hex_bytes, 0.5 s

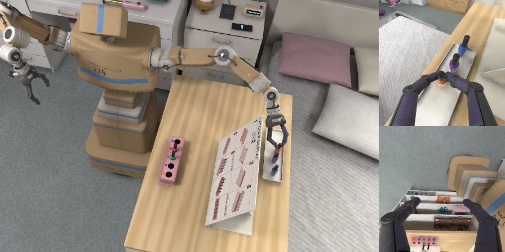R -596 1243 1017, 26 97 -3, 18 -2 98, 89, tips 0 -53 146, 0 52 147. L 481 1334 834, 25 71 -66, -94 0 -35, 10, tips 0 13 145, 0 -13 146. Base. Camera 1404, 4 82 57, 100 -5 0

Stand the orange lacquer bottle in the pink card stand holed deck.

8018037FF8008008004C58008008008008008007A58104467BD7FB845FFF800800800800800800800800800
